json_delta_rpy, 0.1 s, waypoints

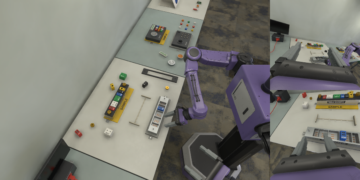R 509 16 101, 80 -2 -60, -3 -100 0, 57. L 455 325 362, 71 -70 -7, -68 -71 19, 94. Base. Camera 705 583 1178, 0 -59 -80, -100 0 1

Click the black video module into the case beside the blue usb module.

{"right": {"position": {"x": -0.5, "y": -0.2, "z": 0.3}}, "left": {"position": {"x": 0.3, "y": 0.0, "z": -0.2}}, "base": {"forward": 72.1, "left": -0.1, "turn_left": -0.1}}
